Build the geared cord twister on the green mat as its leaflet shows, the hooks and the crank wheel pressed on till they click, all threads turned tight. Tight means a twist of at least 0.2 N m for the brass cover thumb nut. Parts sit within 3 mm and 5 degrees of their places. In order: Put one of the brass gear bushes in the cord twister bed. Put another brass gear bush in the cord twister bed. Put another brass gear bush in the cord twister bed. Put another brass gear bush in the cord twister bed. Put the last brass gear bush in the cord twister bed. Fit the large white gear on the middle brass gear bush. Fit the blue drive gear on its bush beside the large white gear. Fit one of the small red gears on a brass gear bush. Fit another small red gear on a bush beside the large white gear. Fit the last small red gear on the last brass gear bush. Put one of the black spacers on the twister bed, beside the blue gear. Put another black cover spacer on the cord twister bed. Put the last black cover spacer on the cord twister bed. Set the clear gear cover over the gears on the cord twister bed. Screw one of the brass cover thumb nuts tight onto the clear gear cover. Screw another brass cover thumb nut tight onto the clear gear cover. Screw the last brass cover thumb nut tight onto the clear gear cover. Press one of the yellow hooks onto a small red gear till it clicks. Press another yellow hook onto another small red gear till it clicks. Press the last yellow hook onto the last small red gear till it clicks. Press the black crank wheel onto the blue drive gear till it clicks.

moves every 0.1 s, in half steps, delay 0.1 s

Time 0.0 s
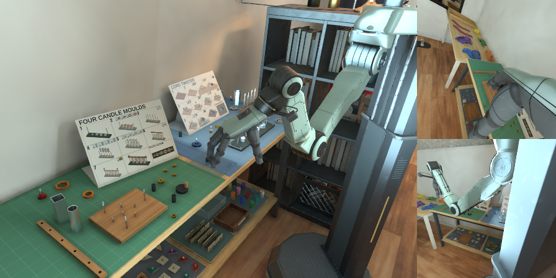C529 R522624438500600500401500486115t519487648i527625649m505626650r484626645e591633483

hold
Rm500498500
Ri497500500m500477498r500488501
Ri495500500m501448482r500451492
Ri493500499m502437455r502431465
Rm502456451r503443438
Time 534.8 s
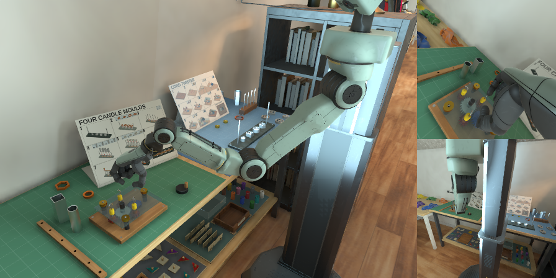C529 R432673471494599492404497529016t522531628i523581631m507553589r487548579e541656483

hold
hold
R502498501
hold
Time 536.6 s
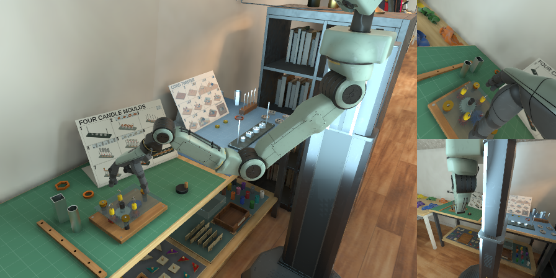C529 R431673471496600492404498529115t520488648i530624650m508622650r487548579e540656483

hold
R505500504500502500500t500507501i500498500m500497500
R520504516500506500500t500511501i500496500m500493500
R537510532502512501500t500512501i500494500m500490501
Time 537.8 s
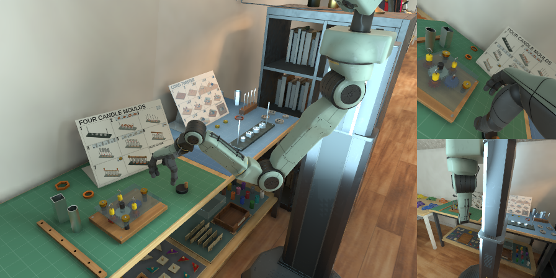C529 R462682498496600498419498558069t519513649i531602650m508601650r487548579e561673491

R568528560504520495500t501512499i499492500m500494499r500500498
R554534549504518495500t500501500i500498500m500499500r500500501
R533536530503512497500i500499500r500500501
R515532513501506496500
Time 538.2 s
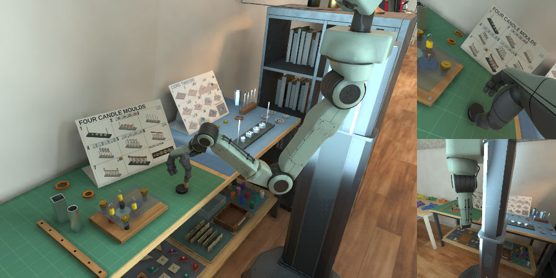C529 R475689510498600500428499569060t520518649i530597650m508597650r487548579e572679494

R505518504
hold
R500500500
hold
hold
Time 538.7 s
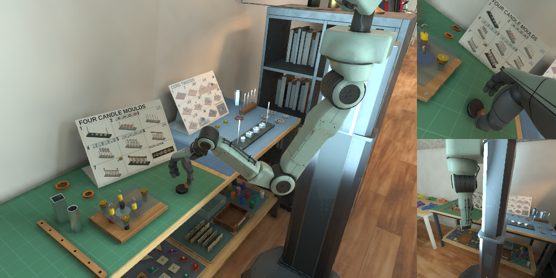C529 R476692511500600500429500570064t519515649i531597650m508598650r487548580e574680494

hold
R498502499
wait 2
R500516500
R500532500
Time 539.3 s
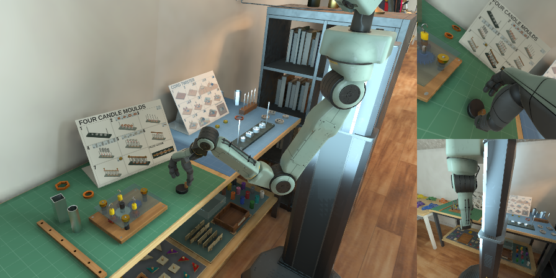C529 R476692511500600500429500570064t519515649i531597650m508598650r487548580e574680494

R500538500
R500536500
R500530500
R500520500
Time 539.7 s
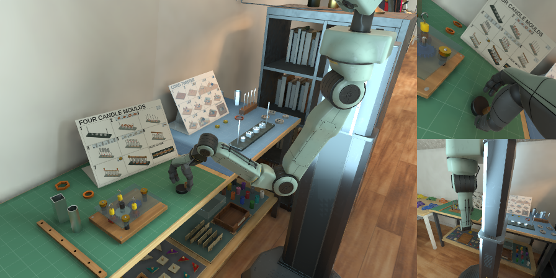C529 R476700511500600500429500570064t519515649i531597650m508598650r487548580e578681495

R500514500
R500510500
hold
hold
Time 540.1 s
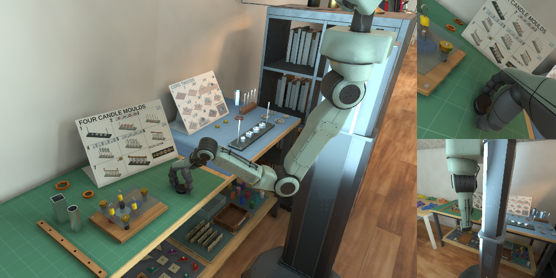C529 R476704511500600500429500570064t519515649i531597650m508598650r487548580e579682495

hold
Rt500503500i500497500m500497500
Rt500505500i500495500m500495500
Ri500495500m500495500
Rt500504500i500495500m500495500
Rt500504500i500495500m500495500
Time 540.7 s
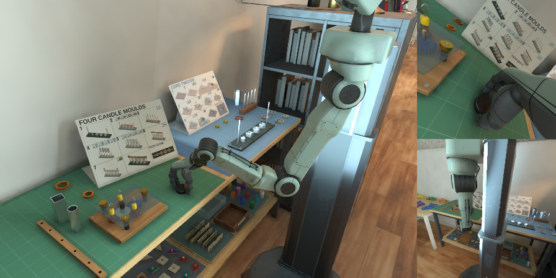C529 R476704511500600500429500570055t519518649i531593650m508593650r487548580e579682495

Rt500504500i500495500m500495500
Rt500499500i500495500m500495500
Rt500507499i500497499m500497499r500500499
Rt502523495i499491498m500492497r500500497
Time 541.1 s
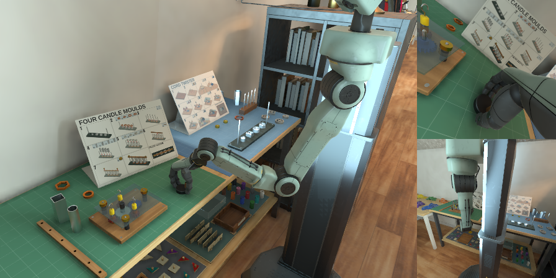C529 R476704511500600500429500570049t519520649i531588650m508588650r487548580e579682495

Rt503538490i498486497m499486495r500500496
Rt503539489i498482496m499483494r500500496
Rt503539489i498480496m499481494r500500497
R502494501i498479495m500480494r500500497
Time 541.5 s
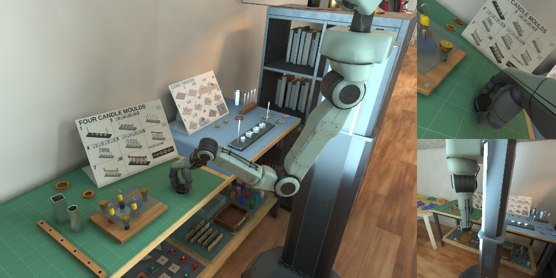C529 R476704511500600500429500570045t520524648i531588650m508588649r487549576e579682495

R502486501i498480495r500500497
R497474497t503539488m500481494r500501497
R492460493r500501497
R475450480
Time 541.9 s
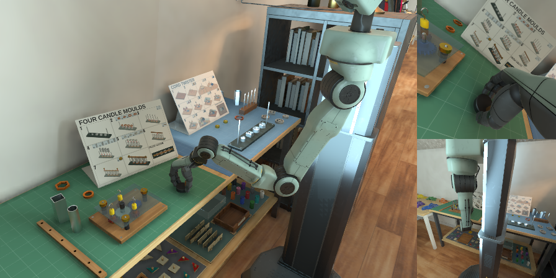C529 R476701511500600500429500570045t520523649i531587650m508587650r487549572e578681495

R449448462r500501497
R432452449
R426458441
R424460440r500502499
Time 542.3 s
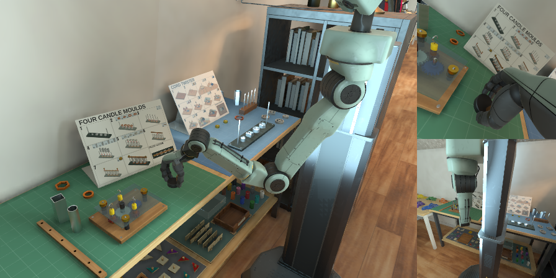C529 R466690503500600500429500570045t519523649i531587650m508588650r487550568e565675491

R426458441
R426460439
R424464438
R425476443
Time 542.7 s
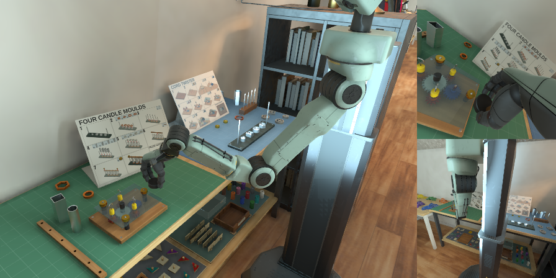C529 R449681490501600500429500570045t519523649i531587650m508588650r487552567e548663484

R430496446
R449516460
R473530478
R492530493
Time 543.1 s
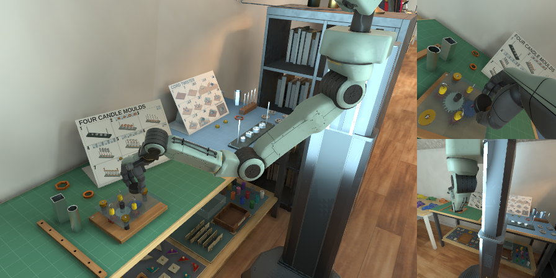C529 R434680478501600500429500570045t519523649i531587650m508588650r487552567e537651478

hold
hold
hold
hold
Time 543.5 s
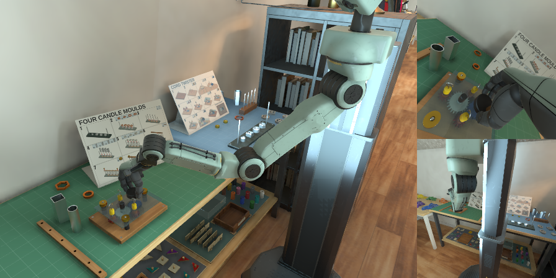C529 R433684477500600500429500570045t519523649i531587650m508588650r487552567e538652478

R498506499
R498510499
R500510500
R500508500
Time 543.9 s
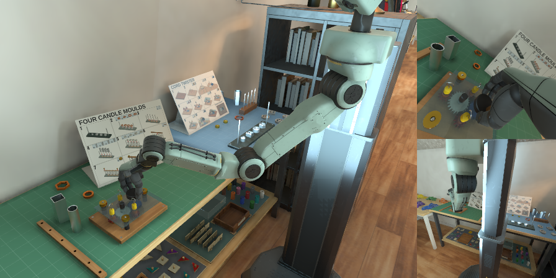C529 R433685477500600500429500570045t519523649i531587650m508588650r487552567e538652478

R500506500
R500506500
R500506500
R500506500
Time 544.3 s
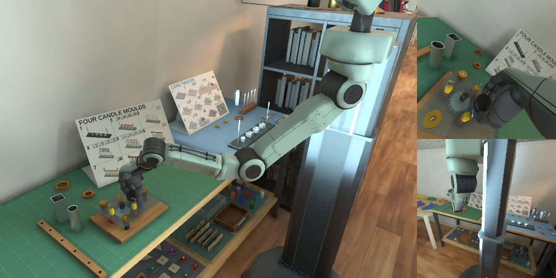C529 R433687477500600500429500570045t519523649i531587650m508588650r487552567e538652478

R500506500
R500508500
R502512501
R502516501
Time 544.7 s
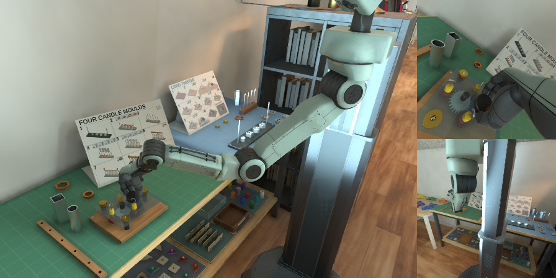C529 R432688477500600500429500570045t519523649i531587650m508588650r487552567e538653478

R500518500
R500522500
R500526500
R500528500
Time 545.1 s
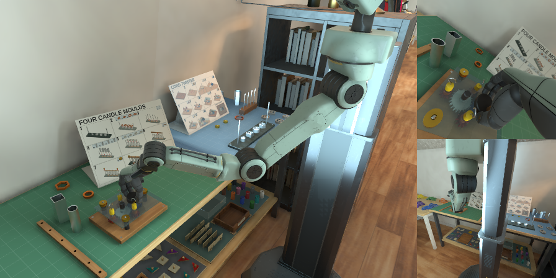C529 R433690477499600500429499570044t519523649i531587650m508587649r487552567e539653478

R502528501
hold
hold
R500506500
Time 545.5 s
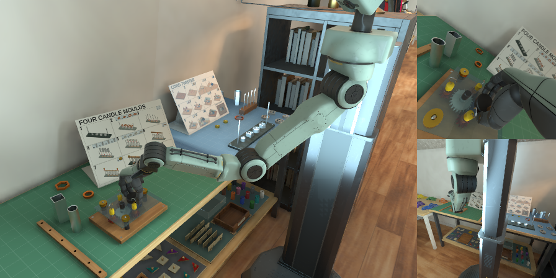C529 R432690477499600500429499570044t519523649i531586649m508587649r487552567e539653478

R502492501
R500490500
hold
hold
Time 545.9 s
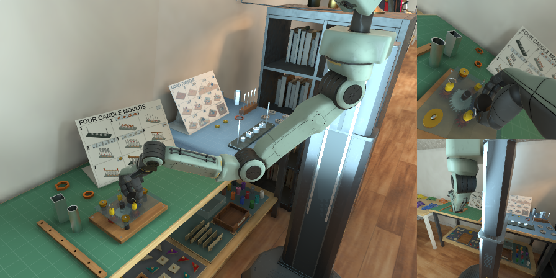C529 R433689477500600500429500570044t519523649i531586650m508587649r487552567e539653478

hold
R500500500t503530493i498486497m500486496
R500504500t501510498i499495499m500495499
Rt500499500i500501500m500501500
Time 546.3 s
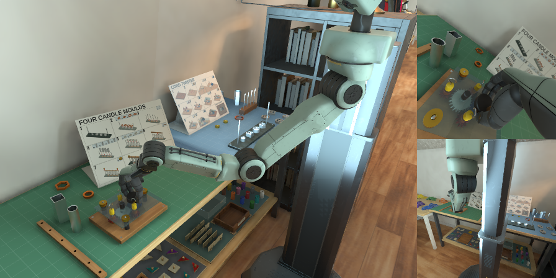C529 R433689477500600500429500570044t519523649i531586650m508587650r487552567e539653478

R500500500
R500482500i500501500m500501500
R502460501t500501500i500501500m500501500
R512434501t500498500i500503500m500503500
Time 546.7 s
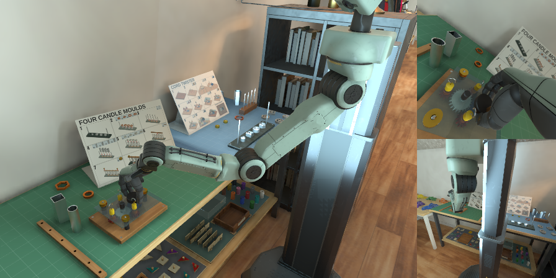C529 R433688477500600500429500570049t519520649i531588650m508589650r487552567e539653478

R526420503t500494500i500506500m500506500r500498505
R540416507t500493500i500509500m500509500r500499506
R552420509i500506500m500506500r500499506
R554426509m500502500r500499506
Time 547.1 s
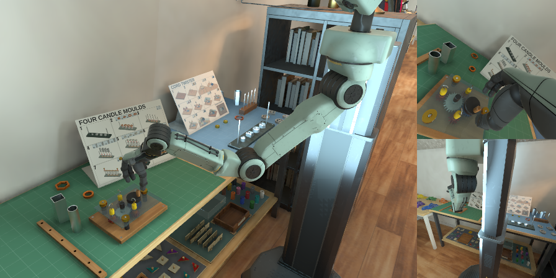C529 R438672478499600500429499570059t519516649i531595650m508596650r487551571e538652478

R550436508t501500500r500498505
R540450507r500498504
R526464503
R514482502501500498500i499500500r500500502
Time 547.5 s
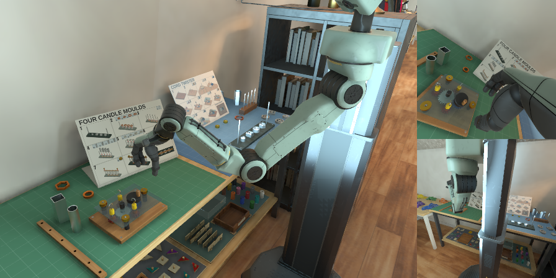C529 R448657480498600500429499570064t519514649i531597650m508598650r487549578e539654478

Rr500500501
hold
hold
hold
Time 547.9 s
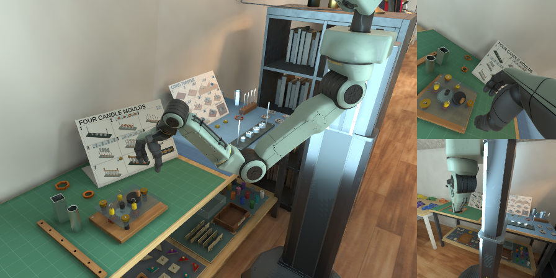C529 R450655480499600500429499570064t520515649i530597650m508598650r487548580e539653477

hold
hold
hold
hold
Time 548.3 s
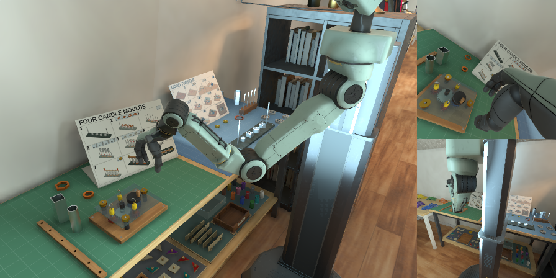C529 R450655480499600500429499570064t520515649i530597650m508598650r487548580e539653477

hold
hold
hold
hold
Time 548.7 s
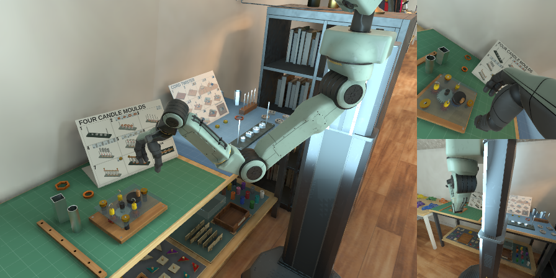C529 R450655480499600500429499570064t520515649i530597650m508598650r487548580e539653477

done
